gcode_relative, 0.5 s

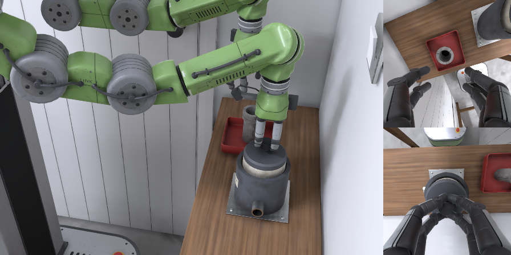R 613 6 179, 0 0 -100, 0 100 0, 0, tips 20 -4 146, 18 7 146, -18 5 146, -18 -8 145. L 534 233 204, 0 0 -100, -34 -94 0, 66, tips 19 41 147, 18 -41 147, -18 -41 147, -18 41 147. Base. Camera 611 -856 867, -16 78 -61, 98 20 1

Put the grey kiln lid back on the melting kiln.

T1 G91 G1 X-0.2 Y0.2 Z-0.7 A0.0 B0.0 C0.0 S43.9
T1 M100 (thumb) 0.7 -44.0 9.7
T1 M100 (index) 0.0 52.5 14.0
T1 M100 (middle) 0.0 53.9 13.6
T1 M100 (ring) 0.0 -50.0 12.1
T2 G91 G1 X0.0 Y0.0 Z0.0 A0.0 B0.0 C0.0 S66.7
